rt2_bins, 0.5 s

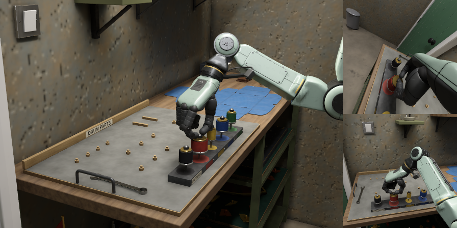R 418 243 95, 0 0 -100, 16 99 0, 2, tips 22 41 129, 24 72 131, 8 52 89, -14 48 80. Base. Camera -164 1154 514, 57 -76 -31, -80 -60 1

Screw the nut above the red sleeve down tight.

0 128 127 128 128 127 57 255 128 130 128 129 126 128 128 128 128 128 128 128 128 128 128
